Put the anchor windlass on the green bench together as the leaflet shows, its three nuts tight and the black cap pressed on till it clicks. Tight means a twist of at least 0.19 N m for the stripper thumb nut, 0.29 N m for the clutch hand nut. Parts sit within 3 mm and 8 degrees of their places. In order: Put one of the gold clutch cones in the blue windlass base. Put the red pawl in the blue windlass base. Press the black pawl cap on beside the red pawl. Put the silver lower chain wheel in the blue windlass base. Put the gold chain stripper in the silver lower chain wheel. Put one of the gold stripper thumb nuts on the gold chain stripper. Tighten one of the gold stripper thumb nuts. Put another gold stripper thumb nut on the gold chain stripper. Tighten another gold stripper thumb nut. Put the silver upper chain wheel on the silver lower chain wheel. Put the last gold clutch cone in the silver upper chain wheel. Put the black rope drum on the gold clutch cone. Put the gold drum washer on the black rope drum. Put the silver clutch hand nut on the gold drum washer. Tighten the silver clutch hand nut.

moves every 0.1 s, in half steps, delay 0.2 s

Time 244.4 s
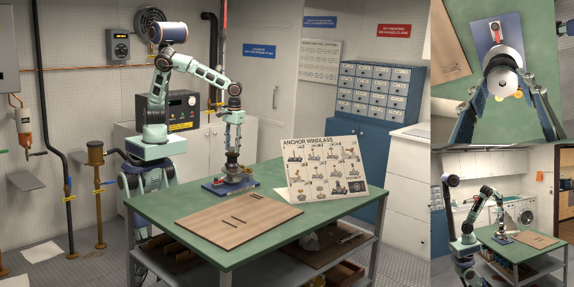C517 R522646734498600500447499585051e443545750

R502500507498538499500
hold
hold
R502498507498498499513
hold
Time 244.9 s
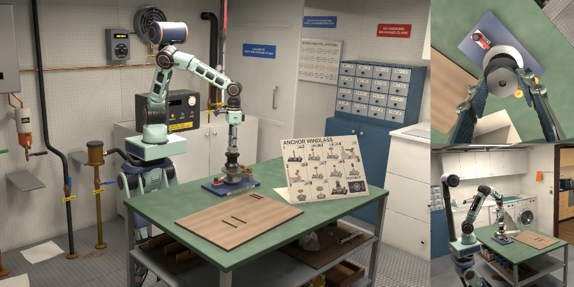C517 R522646734499600500483500599051e444543753

hold
hold
R500502500500492500500
R500502500500454500500e494508479
R500502500499412502500
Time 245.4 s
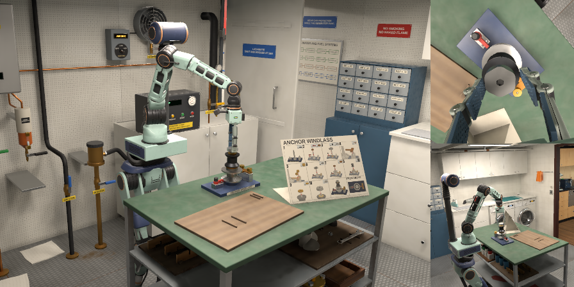C517 R523646735500600499480501598064e443543754

R498502499499396502500
R500502500502394501500
R500500500502394501500
R501500498500392500500e487524460
R500500500499392502500
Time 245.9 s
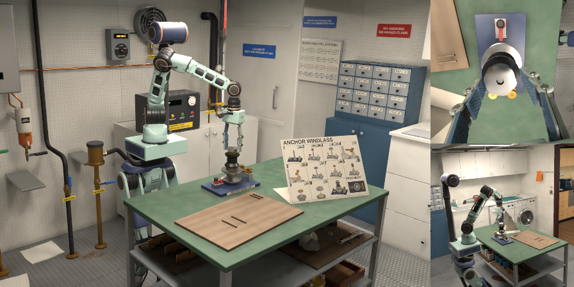C517 R523647735499600500406499533064e440547745

R498500499499392502500
R500500500500392500500e487530457
R500500500500394500500
R500500500500392500500
R500500500499394502500
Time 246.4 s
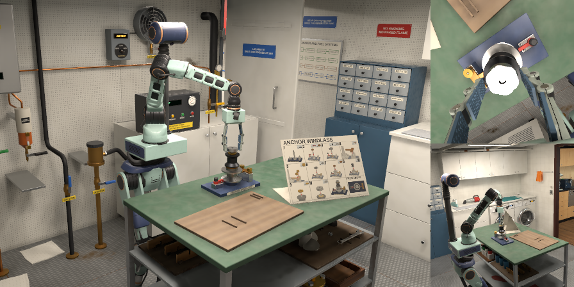C517 R523646735499600499417499444064e437555734

R500500500499392502500e495542459
R500500497499394502500
R500502497500394500500
R500502500500392500500
R499500502499394502500e502544467
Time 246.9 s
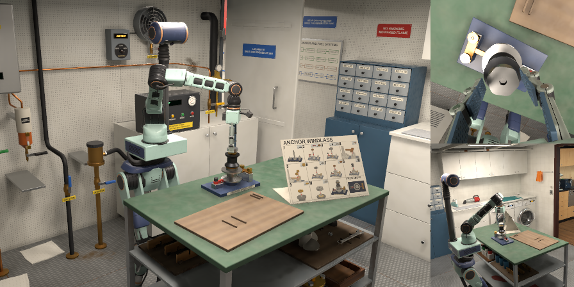C517 R523647735499600499505499400064e436566723

R500500500499394502500
R500502500499394502500
R500500500499394502500
R500500500499392502500e507544477
R500500500499394502500
